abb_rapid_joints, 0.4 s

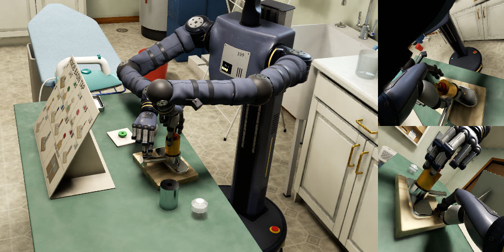R joints 59 27 -70 102 21 -43 46, 605 49 35, 42 32 -85, 67 53 52, 0, tips 15 48 121, 24 51 126, 6 51 125, -10 41 63, -21 40 57. L joints 96 15 -89 43 125 -115 -115, 571 129 121, 0 0 -100, 89 46 0, 63, tips 15 -8 124, 24 -85 126, 6 -86 126, -10 -40 66, -22 -39 59. Torso joints 629. Camera 1540 1027 919, -66 -57 -50, -68 73 6
T_ROB_R: MoveAbsJ [59.0,26.8,-69.6,102.1,21.0,-43.4,45.7], vmax, fine, tool0;
T_ROB_R: g_MoveTo 0.0;
T_ROB_R: Set_thumb [15.4,48.0,121.3];
T_ROB_R: Set_index [24.2,51.2,125.8];
T_ROB_R: Set_middle [6.4,50.6,124.7];
T_ROB_R: Set_ring [-9.6,40.9,62.8];
T_ROB_R: Set_little [-21.0,39.8,57.1];
T_ROB_L: MoveAbsJ [95.7,14.9,-88.7,42.6,124.9,-115.3,-115.4], vmax, fine, tool0;
T_ROB_L: g_MoveTo 63.0;
T_ROB_L: Set_thumb [15.0,-7.9,124.5];
T_ROB_L: Set_index [24.2,-85.5,125.6];
T_ROB_L: Set_middle [6.3,-86.3,125.7];
T_ROB_L: Set_ring [-9.7,-40.1,66.2];
T_ROB_L: Set_little [-21.6,-39.3,59.0];
Set_torso [628.7];

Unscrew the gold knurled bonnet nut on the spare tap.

T_ROB_R: MoveAbsJ [58.4,26.3,-70.4,100.4,21.3,-42.8,45.5], vmax, fine, tool0;
T_ROB_R: Set_thumb [16.1,47.5,121.7];
T_ROB_R: Set_index [22.3,45.8,123.7];
T_ROB_R: Set_middle [5.8,44.1,122.9];
T_ROB_R: Set_ring [-9.7,41.1,61.9];
T_ROB_R: Set_little [-20.6,39.8,57.2];
T_ROB_L: MoveAbsJ [98.1,10.6,-102.6,37.4,131.1,-115.9,-130.1], vmax, fine, tool0;
T_ROB_L: g_MoveTo 63.8;
T_ROB_L: Set_thumb [15.0,-7.7,124.5];
T_ROB_L: Set_index [24.3,-86.5,125.6];
T_ROB_L: Set_middle [6.3,-86.5,125.7];
T_ROB_L: Set_ring [-9.8,-40.2,65.5];
T_ROB_L: Set_little [-21.5,-39.3,59.1];
